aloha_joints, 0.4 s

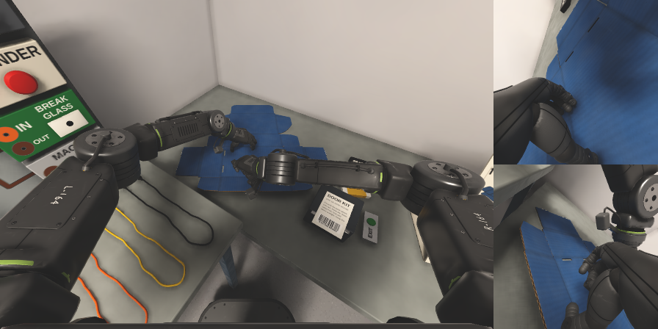R joints 68 34 -90 114 32 -53 54, 481 13 54, 14 11 -98, 75 63 18, 26, tips 9 14 89, 13 67 91, 5 37 62, -9 34 56, -18 33 50. L joints 79 14 -103 52 116 -36 -61, 649 16 14, 25 3 -97, -19 98 -2, 65, tips 9 0 104, 15 -80 105, 3 -76 105, -10 -79 102, -24 -80 90. Torso joints 678. Base. Head 0 50. Camera 122 0 545, 65 0 -76, 0 -100 0
[1.386, 0.246, -1.796, 0.904, 2.028, -0.631, -1.063, 0.81, 0.009, 0.000, 0.104, 0.015, -0.080, 0.105, 0.003, -0.076, 0.105, -0.010, -0.079, 0.102, -0.024, -0.080, 0.090, 1.192, 0.601, -1.571, 1.992, 0.557, -0.923, 0.943, 0.32, 0.009, 0.014, 0.089, 0.013, 0.067, 0.091, 0.005, 0.037, 0.062, -0.009, 0.034, 0.056, -0.018, 0.033, 0.050, 0.678, 0.000, 0.000, 0.000, 0.000, 0.872]

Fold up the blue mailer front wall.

[1.349, 0.224, -1.779, 0.842, 2.043, -0.646, -1.120, 0.78, 0.013, -0.002, 0.105, 0.017, -0.076, 0.106, 0.003, -0.078, 0.105, -0.010, -0.079, 0.102, -0.024, -0.080, 0.090, 1.081, 0.548, -1.508, 2.085, 0.292, -1.272, 1.263, 0.35, 0.012, 0.011, 0.091, 0.013, 0.068, 0.091, 0.005, 0.037, 0.062, -0.009, 0.034, 0.056, -0.018, 0.033, 0.050, 0.677, 0.000, 0.000, 0.000, 0.000, 0.872]
